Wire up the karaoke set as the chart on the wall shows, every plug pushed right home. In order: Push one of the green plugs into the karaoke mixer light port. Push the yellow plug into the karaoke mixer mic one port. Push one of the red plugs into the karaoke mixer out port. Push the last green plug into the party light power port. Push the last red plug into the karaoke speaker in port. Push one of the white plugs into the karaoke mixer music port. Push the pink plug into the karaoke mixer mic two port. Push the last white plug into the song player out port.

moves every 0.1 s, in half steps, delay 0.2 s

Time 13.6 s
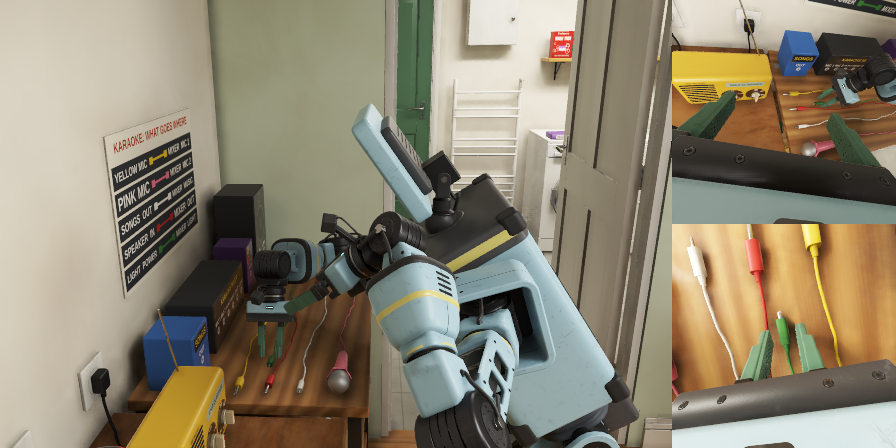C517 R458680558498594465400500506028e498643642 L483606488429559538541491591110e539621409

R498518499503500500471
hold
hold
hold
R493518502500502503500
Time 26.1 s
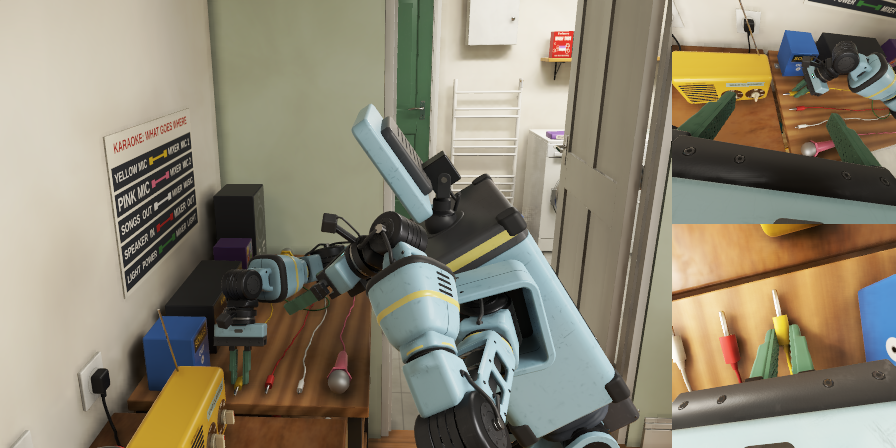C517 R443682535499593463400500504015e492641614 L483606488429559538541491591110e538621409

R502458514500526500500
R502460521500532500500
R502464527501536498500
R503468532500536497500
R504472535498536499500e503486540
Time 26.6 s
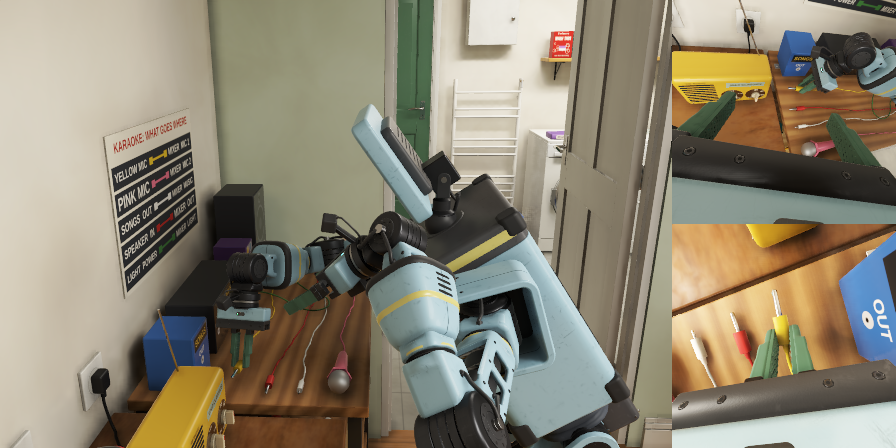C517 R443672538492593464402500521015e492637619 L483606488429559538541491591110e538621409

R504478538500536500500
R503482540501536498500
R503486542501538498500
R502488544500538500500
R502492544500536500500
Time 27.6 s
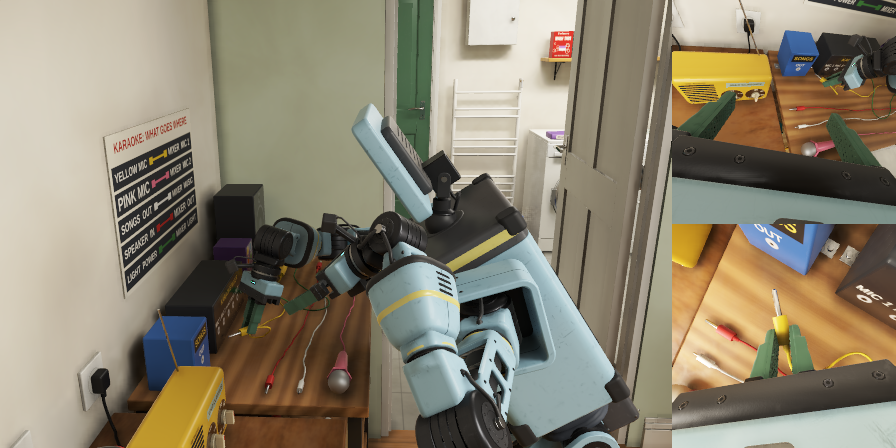C517 R445663560471593478439500579015e495634638 L483606488429559538541491591110e539621409

R499502544501536498500
R498504543501538498500
R496506545500538500500e507498520
R496508545500536500500e509500522
R493508542500534500500e506500515
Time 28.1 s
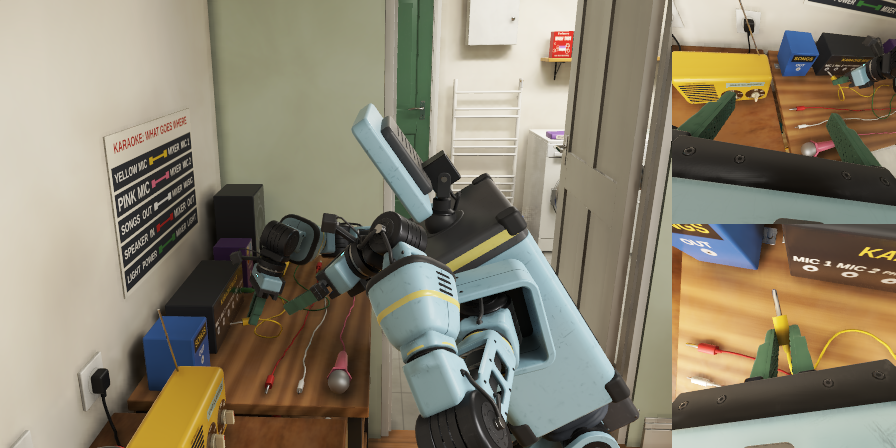C517 R445663573465593489471500596015e497635644 L483606488429559538541491591110e539621409

R493506540500532500500
R492508534501526498500
R491508528500518500500
R495504516500510500500
hold
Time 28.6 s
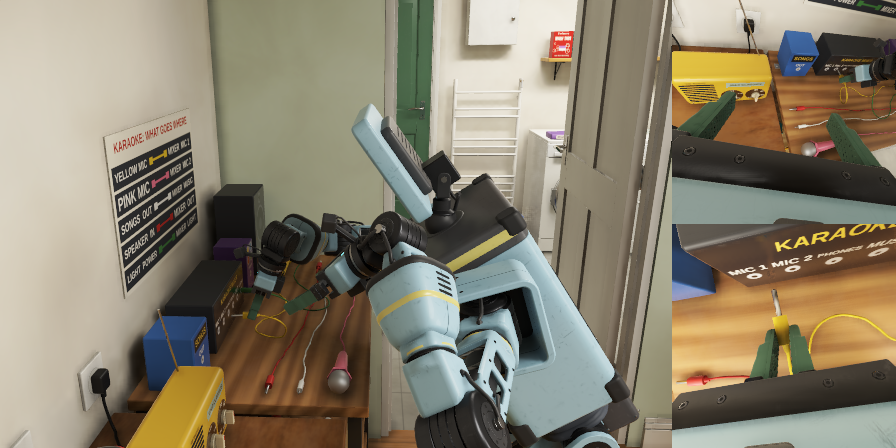C517 R443665584463593500501500600015e499635648 L483606488429559538541491591110e539621409

hold
hold
R499510484
R498520469
R496526459502500501500
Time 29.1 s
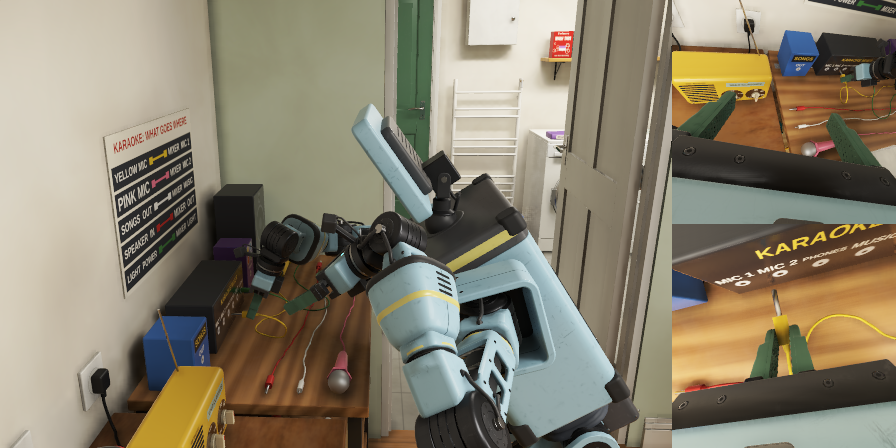C517 R443665586463593502506500600015e500635649 L483606488429559538541491591110e539621409

R492526461
R486520472
R482512484
R484506491
R487502498
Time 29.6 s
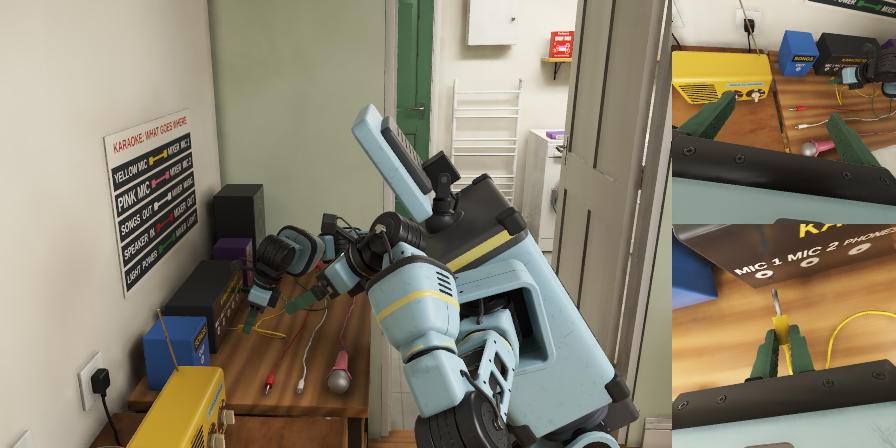C517 R441671577463593503506499600015e497638641 L483606488429559538541491591110e539621409

R490500500
R490500500
R490500500
R489498502
R487498500
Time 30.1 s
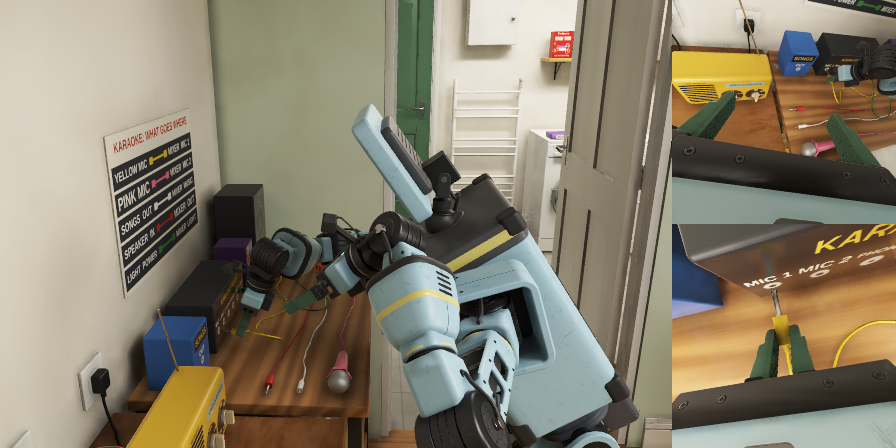C517 R437672576463593503506500600015e496638639 L483606488429559538541491591110e539621409

R483500502499500502500
hold
hold
R500502500
hold
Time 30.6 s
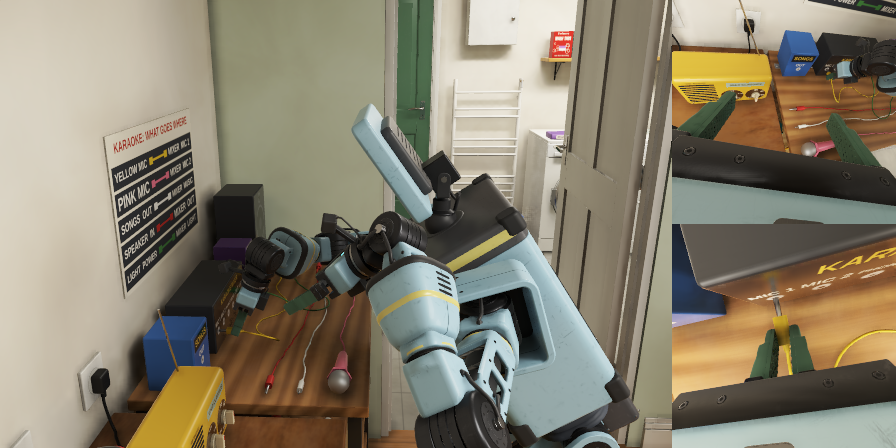C517 R434672576462593502506500600015e496638638 L483606488429559538541491591110e539621409

R498502499
R492500501
R484500501
R479500502
R474500501
R474500501
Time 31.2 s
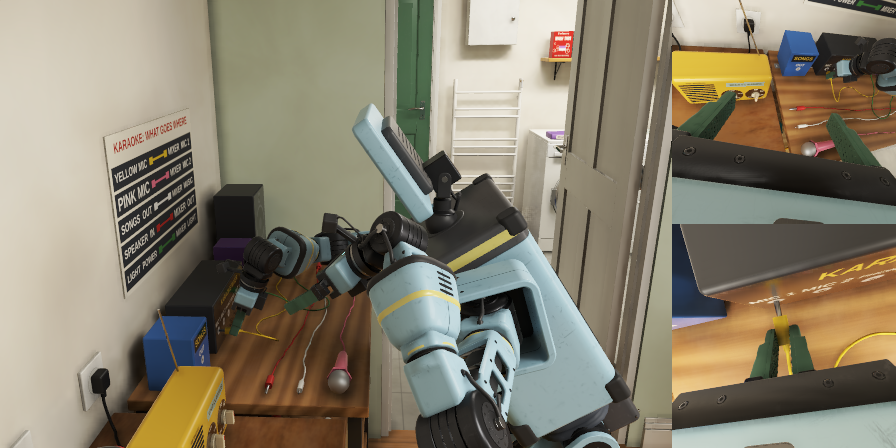C517 R433672576463593502506500600015e495637638 L483605488429559538541491591110e539621409

R469500502
R463502502
R466502502
R474500501
R473500502
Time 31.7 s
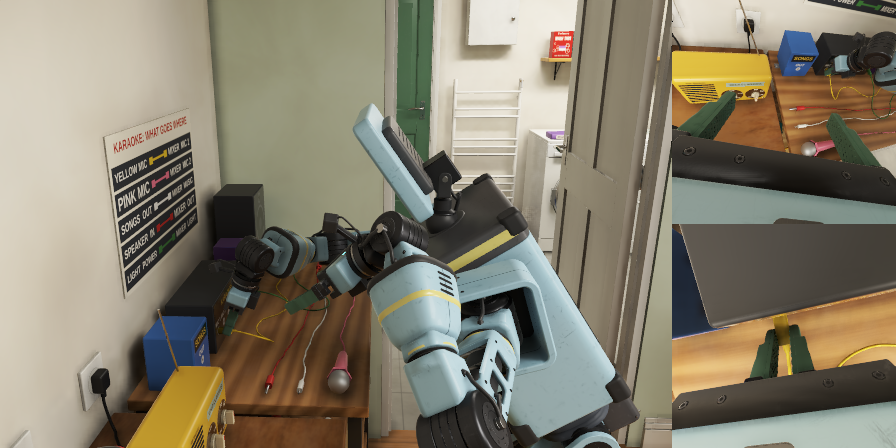C517 R429671577465594502506500600015e495636635 L484605488429559538541491591110e539621409

hold
hold
R484500501e501496506
R494500501e503496512
R500500500
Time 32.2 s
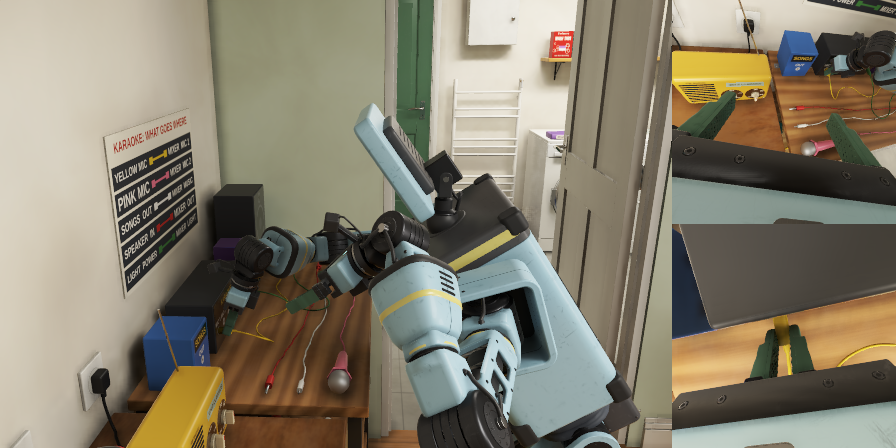C517 R429671577465594503506499600015e494636634 L484605488429559538541491591110e539621409

R503500500
hold
hold
R500500500
R497500500502500501517
hold
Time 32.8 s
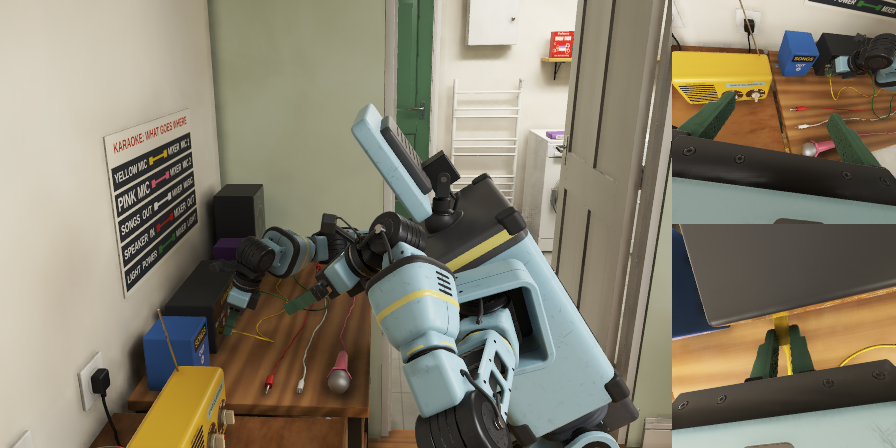C517 R429672577463593502506500600015e495636636 L483606488429559538541491591110e539621409

hold
hold
R500496500499498502500
R507478498500494500500
R515462496500488500500
R523460492500476500500
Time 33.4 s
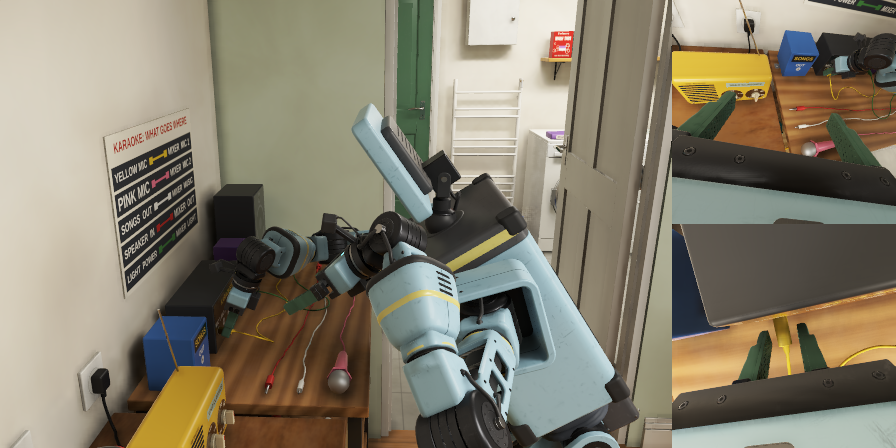C517 R429671577462593502505500600032e495636636 L483606488429559538541491591110e539621409

R526468489500468500500
R529476484500464500500
R530482480500462500500
R531486478500462500500
R531490476501462498500e503494510
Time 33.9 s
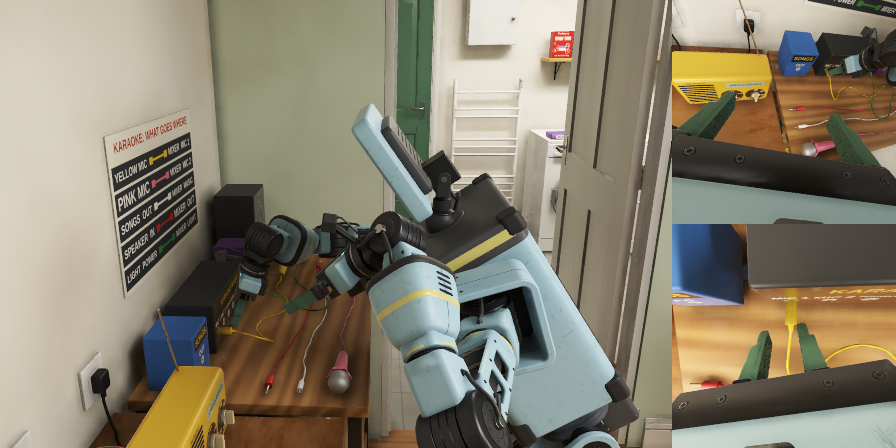C517 R435663574463593494482500598032e495633640 L483606488429559538541491591110e539621409

R532494474501462498500e501494506
R530494473500462500500e500498503
R530498473500462500500
R529500472500462500500
R530502470501462498500
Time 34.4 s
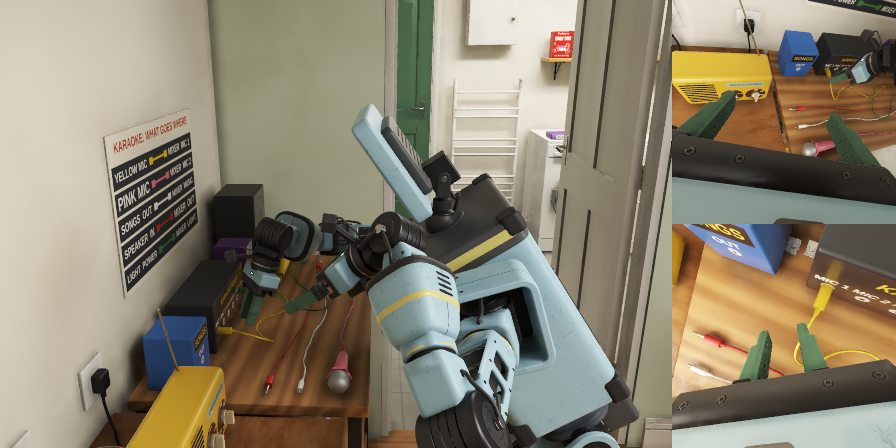C517 R443660567468593481448500585032e496632642 L483606488429559538541491591110e539621409

R527502470501462498500
R527502470500462500500
R526504469500462500500
R526506469500462500500
R524506468500462500500
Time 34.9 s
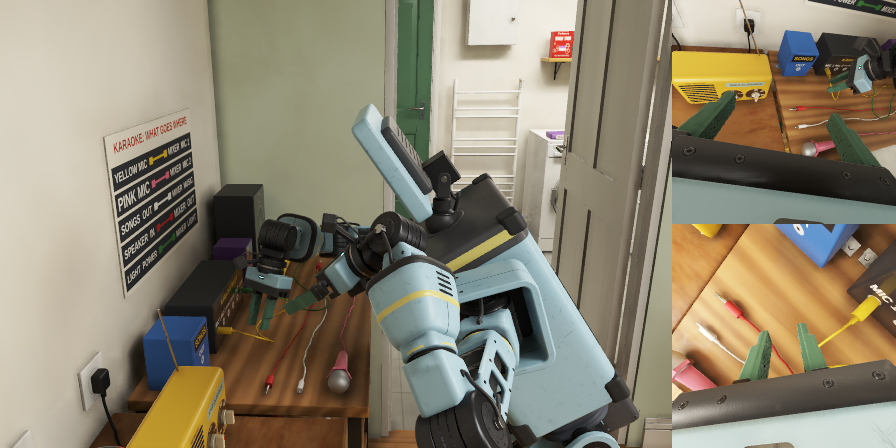C517 R451660559478593472420500561032e496634640 L483606488429559538541491591110e539621409

R522508467500462500500
R522510467500464500500
R518514469500464500500
R516516469502466501500e494500478
R512516471502474501500
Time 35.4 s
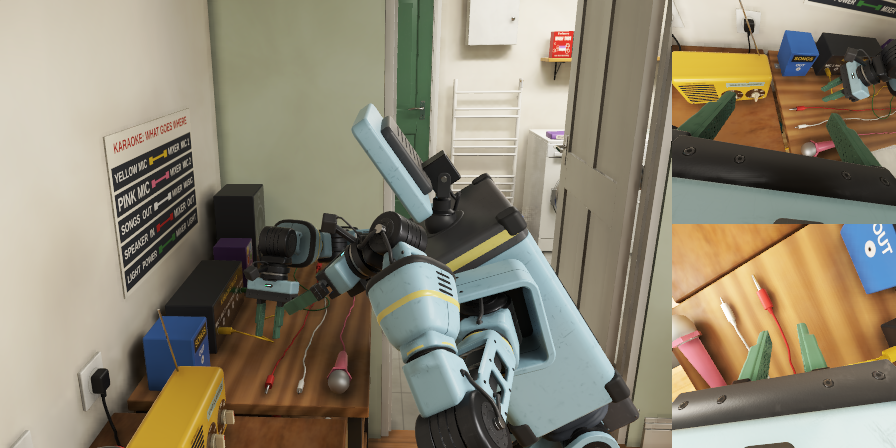C517 R458662550490593466404500528032e494635635 L483606488429559538541491591110e539621409

R505514476500484500500
R502510487500492500500
R501504496
R500500500500500500500
hold
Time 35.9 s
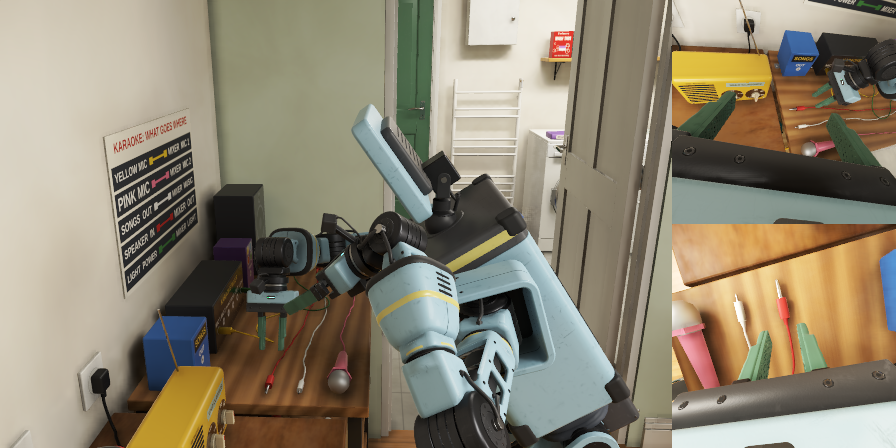C517 R460666543497594465400500507032e493636630 L483606488429559538541491591110e538621409

R500502497
R498518483
R497538470500498497500
R497552470
R498554476500498500500
R498548486
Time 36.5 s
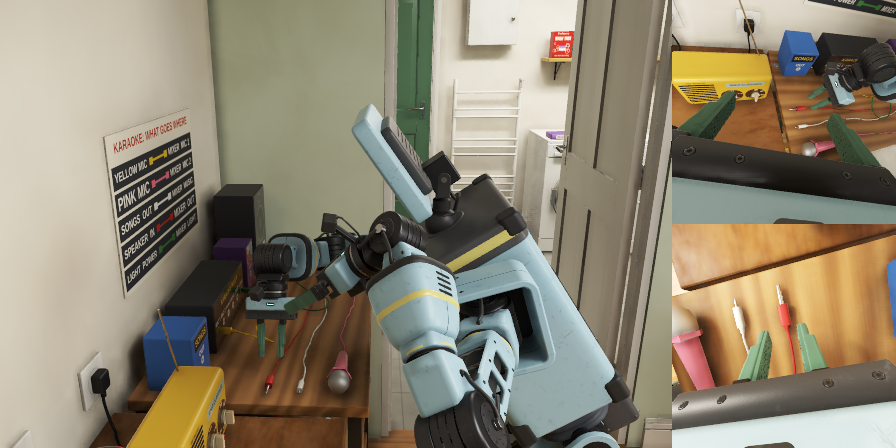C517 R460670540498594465400501506032e493638627 L483606488429559538541491591110e538621409

R498536493
R498524499
R500516500
R500510500
hold
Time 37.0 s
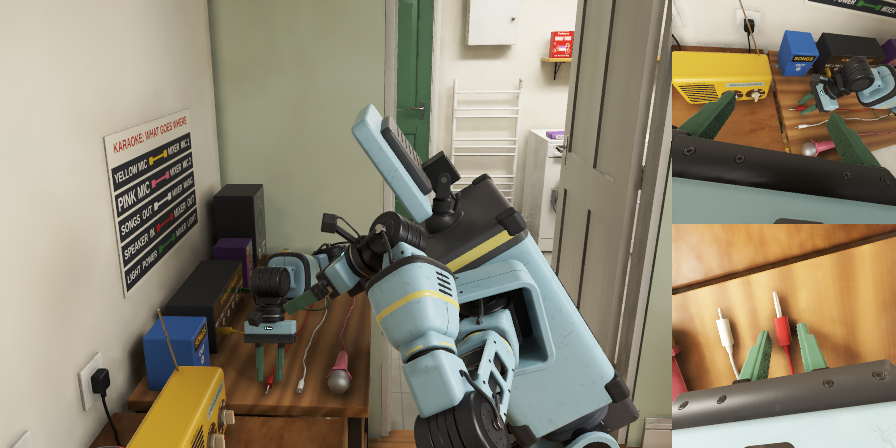C517 R460682536499594465400501505032e494644624 L483606488429559538541491591110e538621409

hold
R500504500500500500468
hold
hold
hold
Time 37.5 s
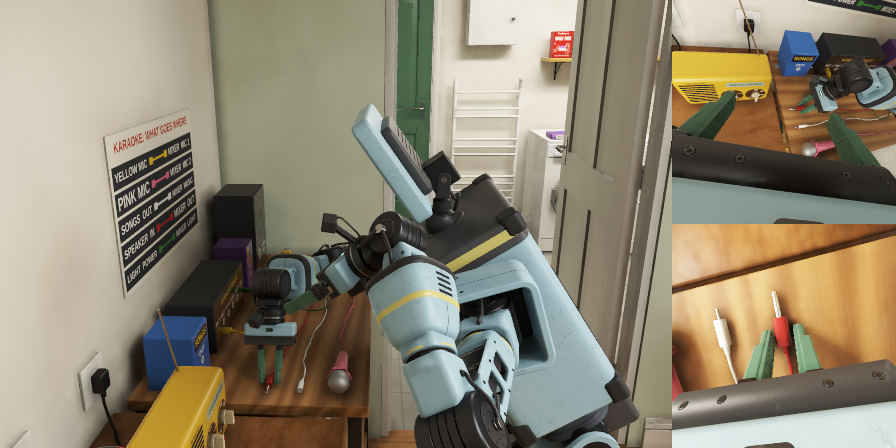C517 R460682536498594465400500505017e494644624 L483606488429559538541491591110e538621409

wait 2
R500486503
R501466508500502500500
R499448524500514500500
R499444542501526498500e500470540
R496450559501532498500e505472554
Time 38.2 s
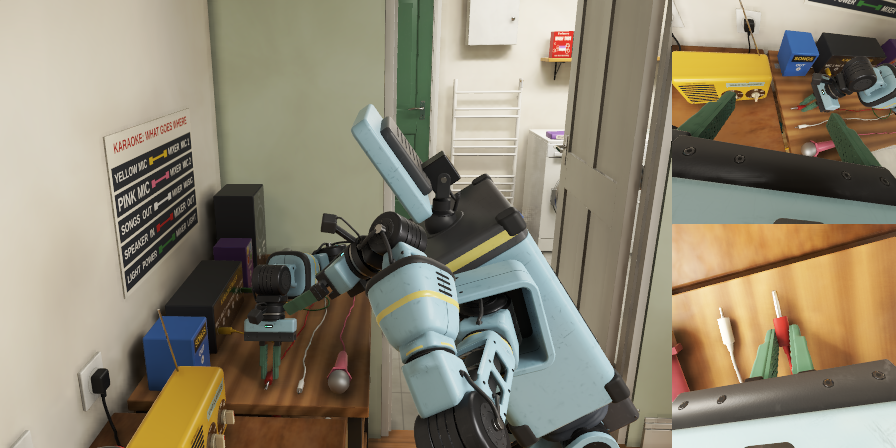C517 R460679537498594465400500506015e494643624 L483606488429559538541491591110e538621409

R496460572498534499500e512484561
R495470576498536499500e516490565
R494478578501536498500
R493482580501536498500
R492486581500536500500
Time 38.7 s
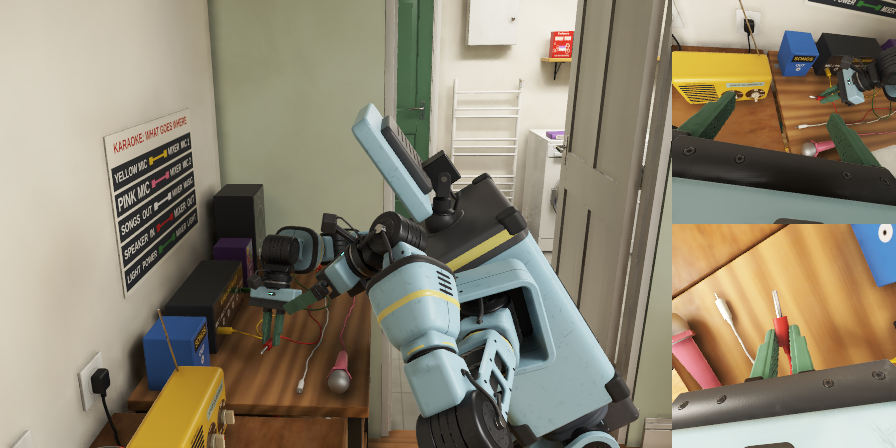C517 R459667554488593467407501536015e496637639 L483605488429559538541491591110e539621408

R490490583500538500500
R490492583501538498500
R492494581501536498500
R490494580500536500500
R490496583500536500500e533490550
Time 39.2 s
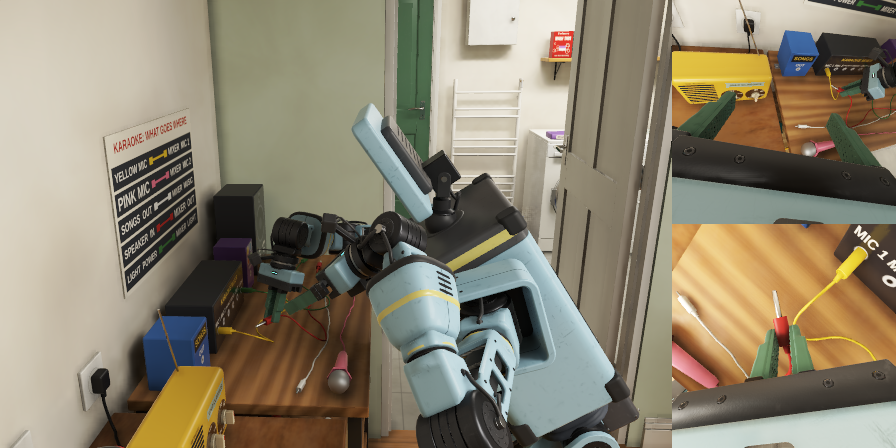C517 R457663576477594473425501566015e503636655 L483606488429559538541491591110e539621409

R490498583501536498500
R489498582501536498500
R487500580500536500500
R486502582500536500500
R486504582500536500500
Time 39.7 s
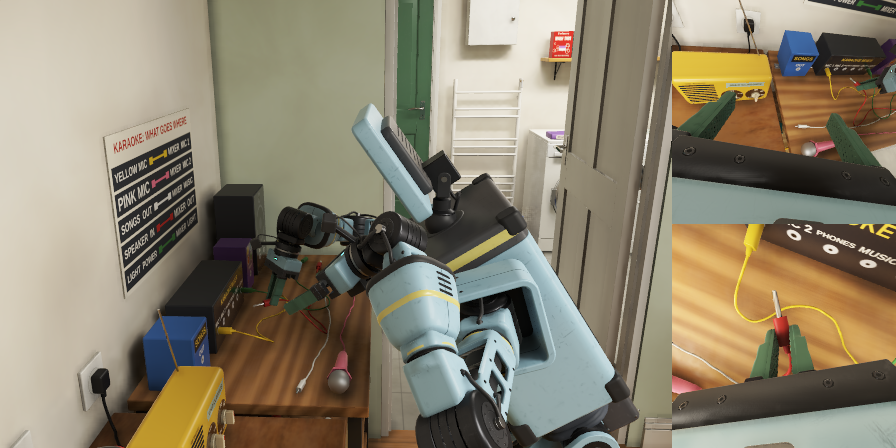C517 R454662599470594483452501588015e512635668 L483606488429559538541491591110e539621409

R484504581500538500500
R483504580502538501500
R482506577503534500500e523490522
R480508573501532498500
R482506561500524500500
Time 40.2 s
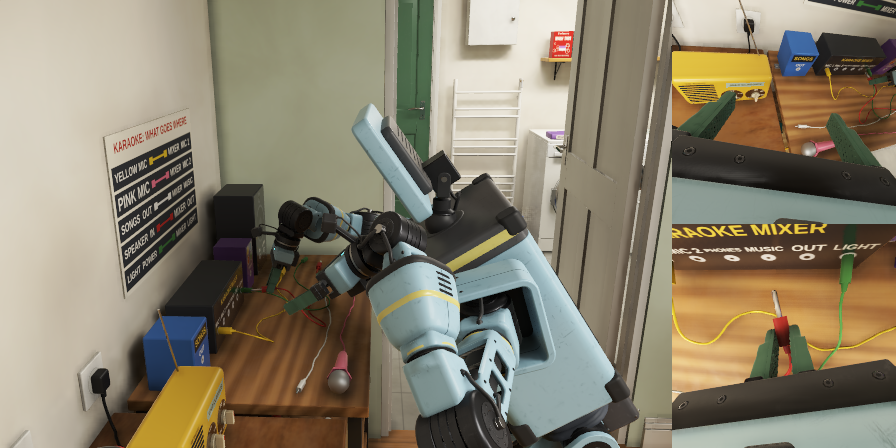C517 R450663621465594495486500599015e521635676 L483606488429559538541491591110e539621409

R484506545500516500500
R491504526
hold
hold
hold
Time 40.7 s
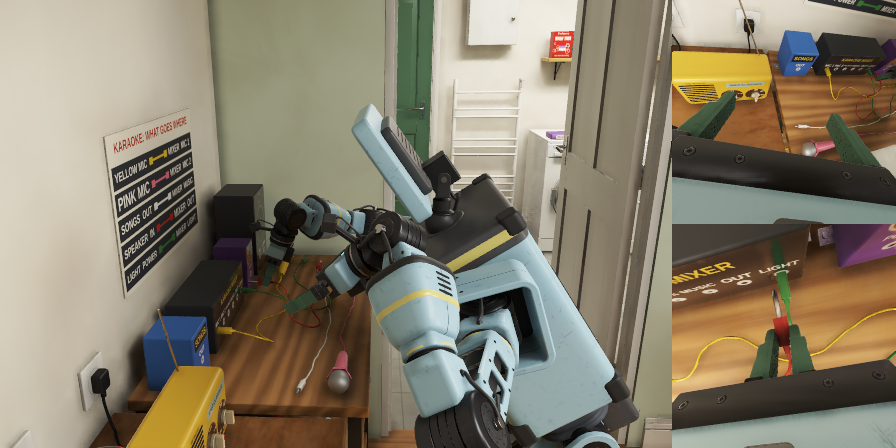C517 R446664636466594502506500600015e524634679 L483606488429559538541491591110e539621409

R500504477499500502500
R498510456
R496522452500500503500
R494532461500500503500
R486530475
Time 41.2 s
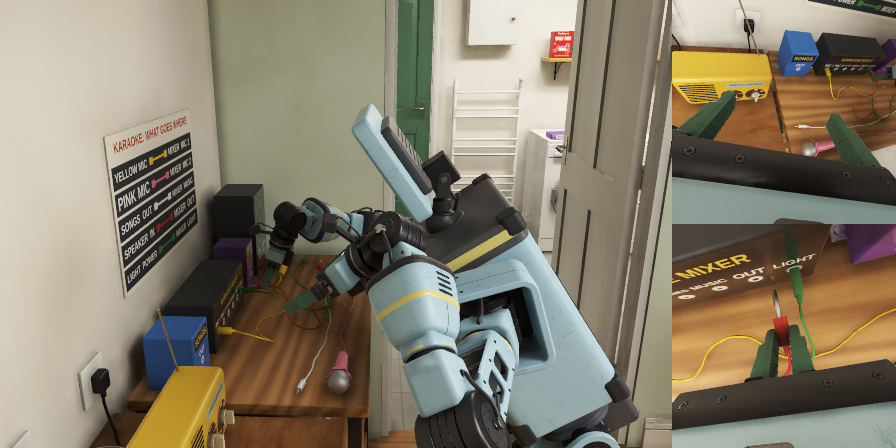C517 R446666630465593502505500600015e522635678 L483606488429559538541491591110e539621409

R480520490
R482510497
R486502499
R489500502
R489500502
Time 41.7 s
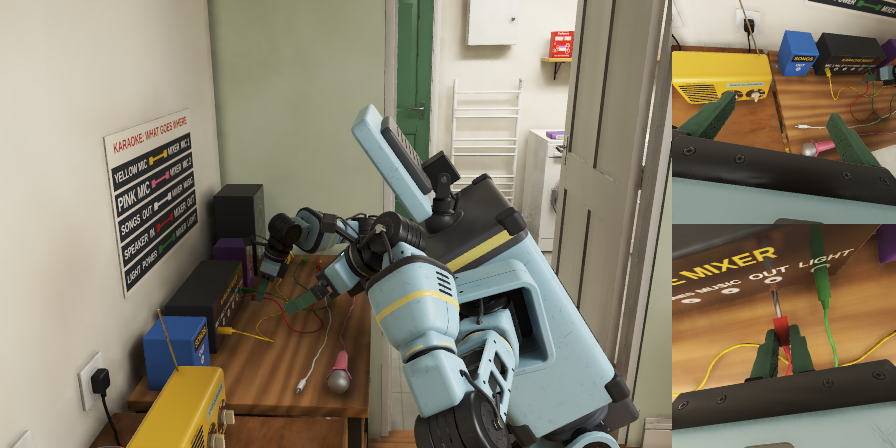C517 R442672625464593502505500600015e519638674 L483606488429559538541491591110e539621409

R490500500
R490498500
R489498502
R487500500
hold
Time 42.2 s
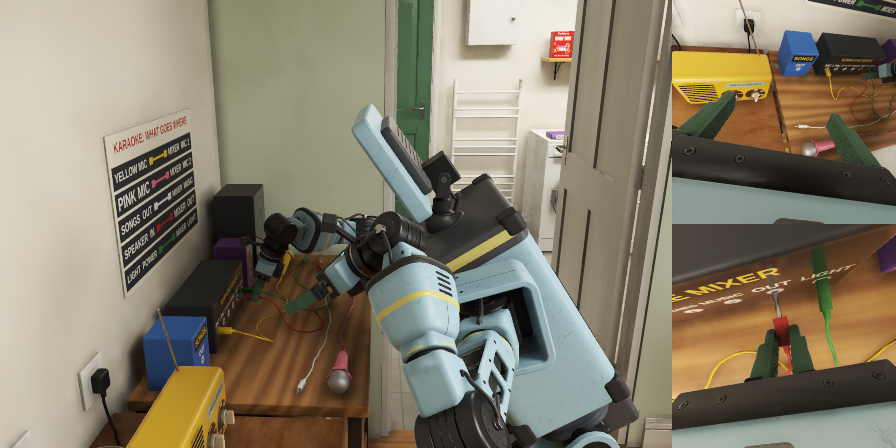C517 R439672626464593502506500600015e517638672 L483606488429559538541491591110e539621409

R497500498
hold
hold
R491498498
R483498500
R478498499
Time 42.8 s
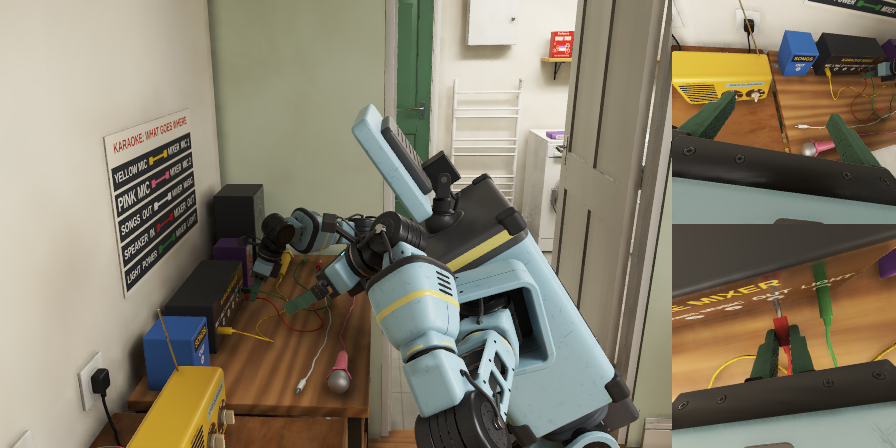C517 R437672626464593502506500600015e516638671 L483606488429559538541491591110e539621409

R476498499
R476498499
R470500500
R464500501e490492490
R463500500
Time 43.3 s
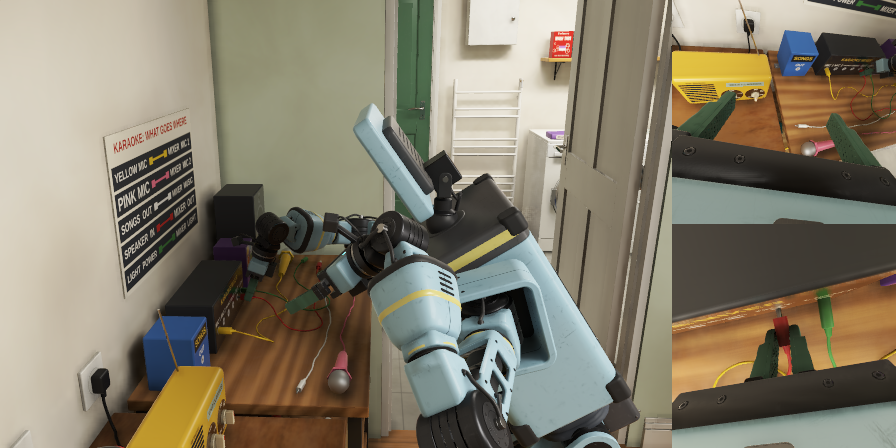C517 R434672626466594502506500600015e514638669 L484605488429559538541491591110e539621409

hold
R476498499
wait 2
R486500499
R494500498
R500498497
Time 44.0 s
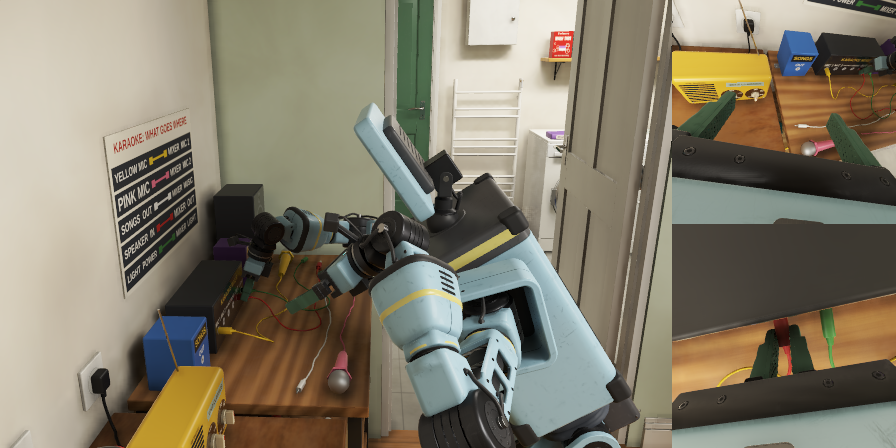C517 R432672626466594503506499600015e512636667 L484605488429559538541491591110e539621409

R502498497
hold
hold
R500498497
R497498498499500502517
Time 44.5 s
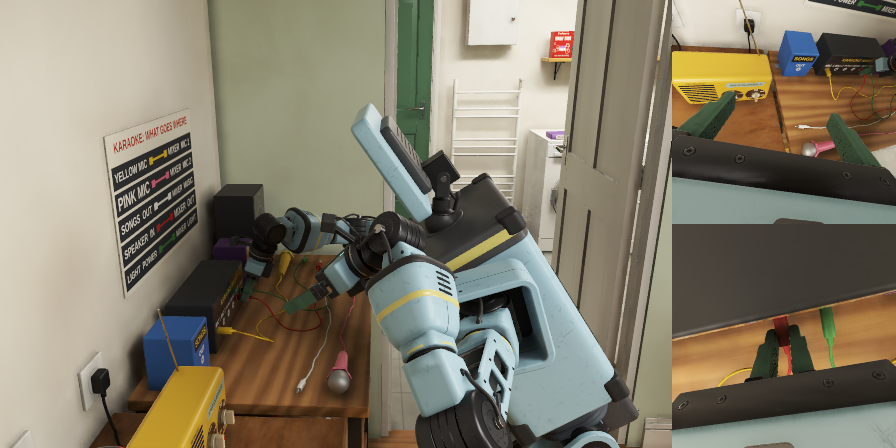C517 R432672626464593502506500600015e513637669 L483606488429559538541491591110e539621408

R497498498
hold
hold
R502496504500500500491
R513474510
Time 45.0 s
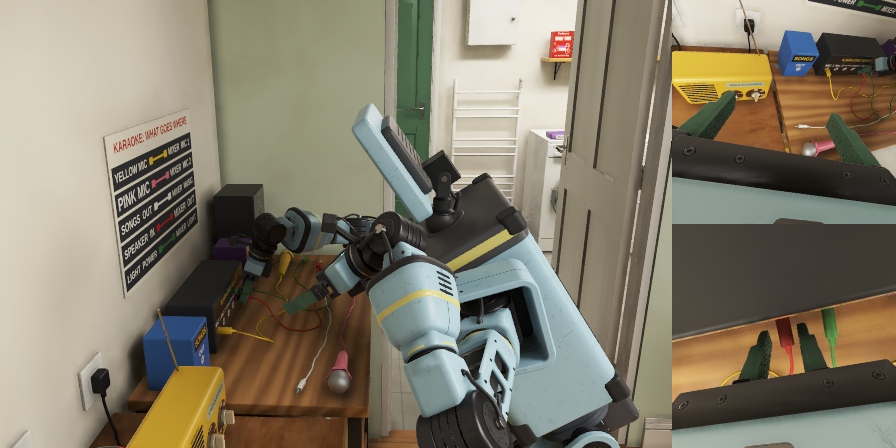C517 R432671626464593502506500600032e513637668 L483606488429559538541491591110e539621408

R524454518500502500500
R533454540500514500500
R539468562500528500500
R539480572500536500500
R536488575498538499500e538486536
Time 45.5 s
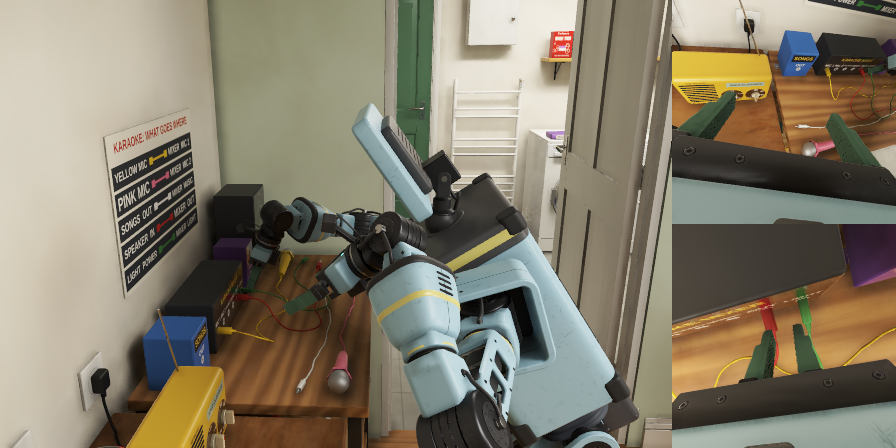C517 R437663633464593505513500599023e516634672 L483606488429559538541491591110e539621408

R534492575498538499500
R532494577500538500500
R530496577500538500500
R528500579500538500500
R528500579500538500500
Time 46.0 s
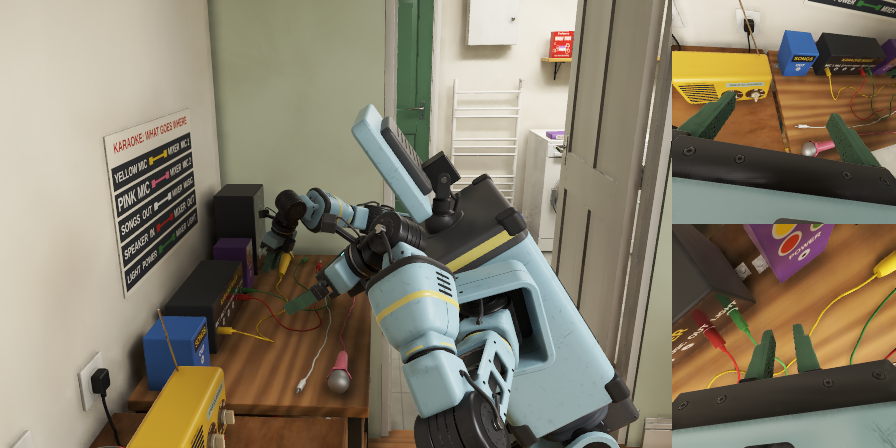C517 R447660653467593517548501588023e527631682 L483606488429559538541491591110e538621409

R528500579501536498500
R528502579501536498500
R526504579500538500500e532490517
R526506579500538500500
R526506579500538500500
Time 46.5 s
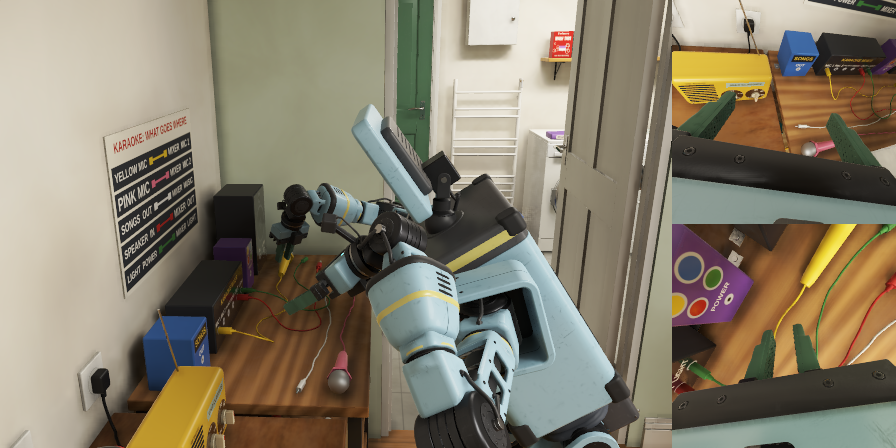C517 R455660675476593528576500566023e536631688 L483606488429559538541491591110e538621409

R526508579500538500500
R523506580500536500500
R523508580500536500500
R521510578500538500500
R520512577500536500500
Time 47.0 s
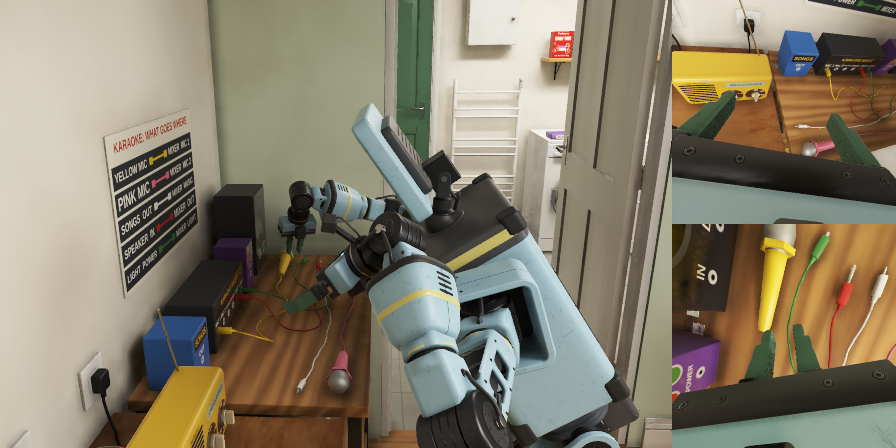C517 R462662697487593535594501535023e543629691 L483606488429559538541491591110e539621408

R518514573500534500500
R514516561500524500500
R510516547500514500500e502498501
R505510526e503494502
R501504508
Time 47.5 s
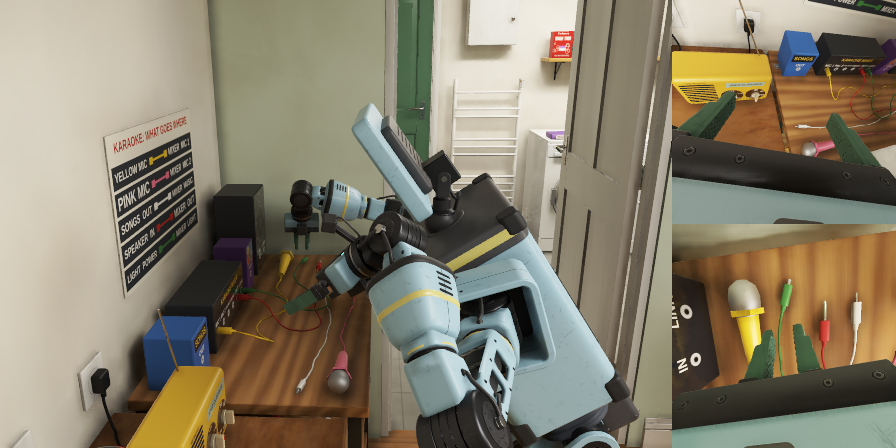C517 R467666716497593537600501506023e544629691 L483606488429559538541491591110e539621408

hold
R498500499
R499500502500502500500
R497502510500512500500
R497506520501524498500
R498512526501530498500
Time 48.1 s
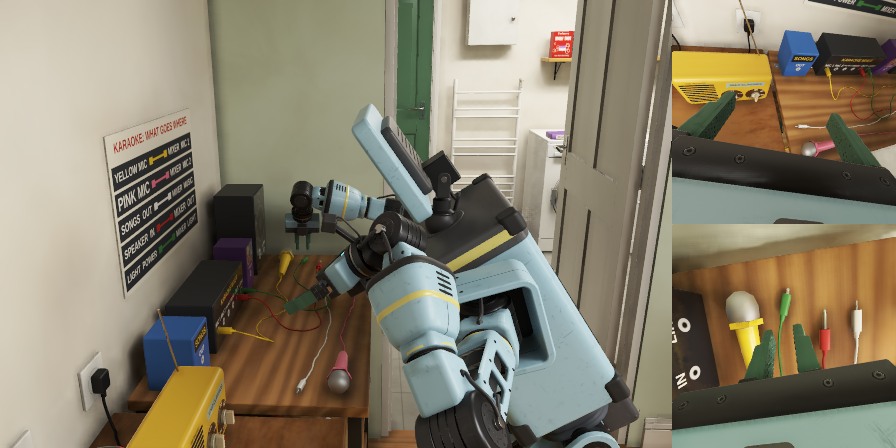C517 R468667719498593537600501504023e544629691 L483606488429559538541491591110e539621409

R499516524500534500500
R500520520500534500500
R501526516500532500500
R502536514500526500500
R503540512500520500500
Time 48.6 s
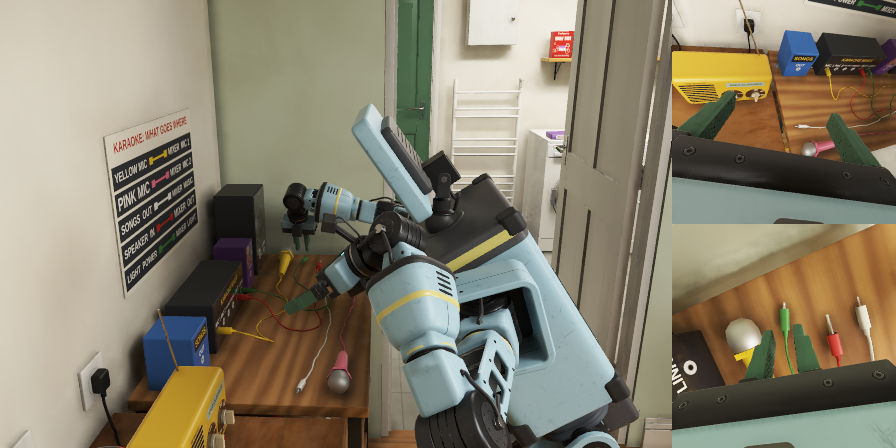C517 R467670725509593536597500476023e537630688 L483606488429559538541491591110e539621409

R503538510
R502536504
R502528501
R500518500500500500500
hold
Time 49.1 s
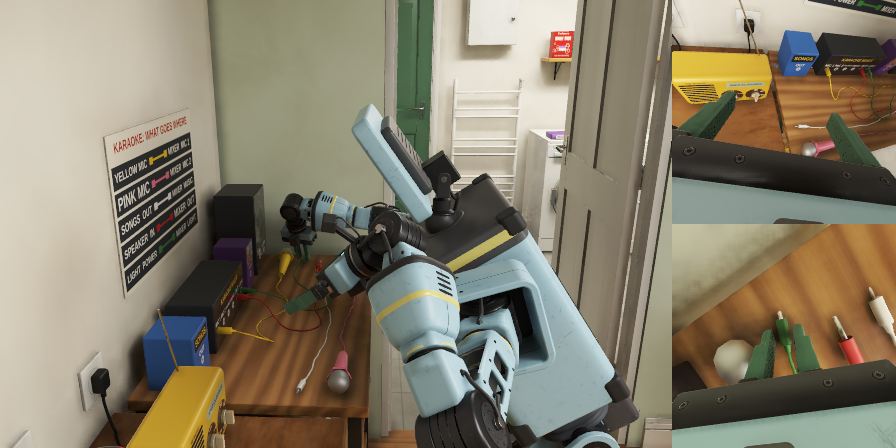C517 R468680727514593535592500462023e534634686 L483606488429559538541491591110e539621409

R500508500500500500477
hold
hold
hold
hold
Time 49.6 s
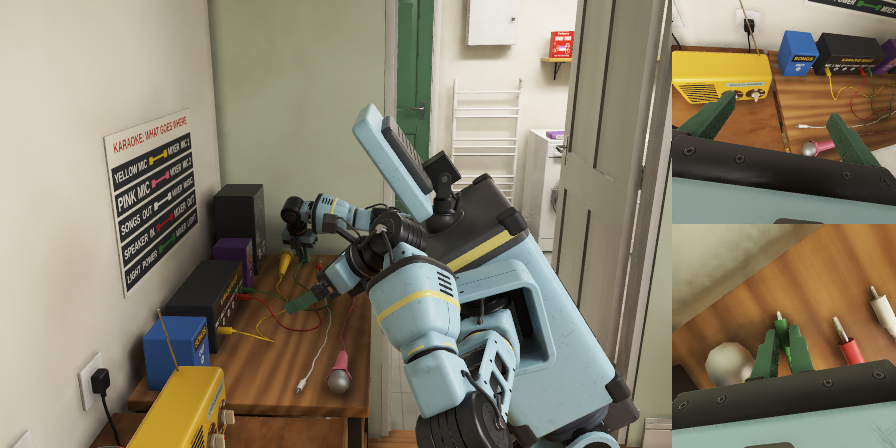C517 R469681727514593535592500462012e534634686 L483606487429559538541491591110e539621409

hold
R496488499
R495470496500496500500
R498458493500486500500
R497460488500474500500
R495462484500466500500e526480515
